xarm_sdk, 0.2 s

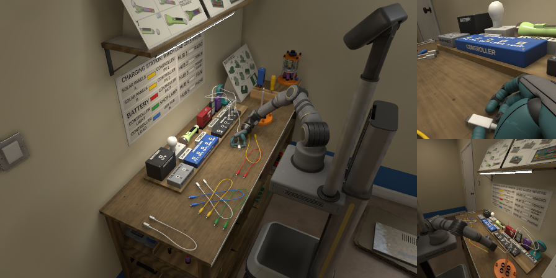R 431 -82 0, -39 69 -61, 87 50 1, 12, tips 15 22 90, 15 57 91, 5 36 62. Base. Camera -15 1107 1002, 38 -71 -60, -88 -47 0
arm.set_servo_cartesian([430.8, -81.8, -0.4, 179.0, -52.7, 120.9])
arm.set_gripper_position(130)
arm.move_thumb(14.8, 21.7, 90.3)
arm.move_index(14.7, 56.9, 91.3)
arm.move_middle(4.9, 36.5, 62.3)
base.move(0.0, 0.0, 0.0)

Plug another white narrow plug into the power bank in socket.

arm.set_servo_cartesian([430.2, -81.5, -3.8, 179.7, -52.9, 120.2])
arm.set_gripper_position(54)
arm.move_thumb(14.8, 26.7, 90.3)
arm.move_index(14.7, 51.9, 91.3)
arm.move_middle(5.2, 36.6, 61.7)
